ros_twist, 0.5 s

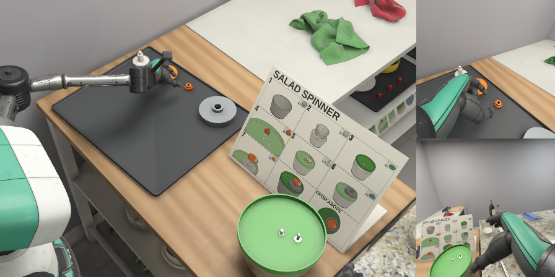R 481 -305 1242, 38 69 -62, 92 -20 34, 96, tips 15 -12 123, 21 106 124, 4 106 125, -13 107 122, -28 104 102. L 589 554 949, 65 -3 -76, -10 -99 -4, 20, tips 15 -23 124, 15 -71 126, 6 -44 74, -10 -40 66, -21 -39 60. Base. Camera 149 -546 2035, 30 58 -76, 90 -44 1

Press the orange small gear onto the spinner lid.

right_twist: {linear: {x: 0.000, y: 0.000, z: 0.000}, angular: {x: 0.00, y: 0.00, z: 0.00}}
right_gripper: {position: 0.096}
right_thumb: {thumb_x: 0.000, thumb_y: 0.000, thumb_z: 0.000}
right_index: {index_x: 0.000, index_y: 0.000, index_z: 0.000}
right_middle: {middle_x: 0.000, middle_y: 0.000, middle_z: 0.000}
right_ring: {ring_x: 0.000, ring_y: 0.000, ring_z: 0.000}
right_little: {little_x: 0.000, little_y: 0.000, little_z: 0.000}
left_twist: {linear: {x: 0.054, y: 0.002, z: -0.047}, angular: {x: 0.00, y: 0.00, z: 0.02}}
left_gripper: {position: 0.019}
left_thumb: {thumb_x: 0.000, thumb_y: 0.000, thumb_z: 0.000}
left_index: {index_x: 0.000, index_y: 0.000, index_z: 0.000}
left_middle: {middle_x: 0.000, middle_y: 0.000, middle_z: 0.000}
left_ring: {ring_x: 0.000, ring_y: 0.000, ring_z: 0.000}
left_little: {little_x: 0.000, little_y: 0.000, little_z: 0.000}
cmd_vel: {linear: {x: 0.000, y: 0.000}, angular: {z: 0.000}}
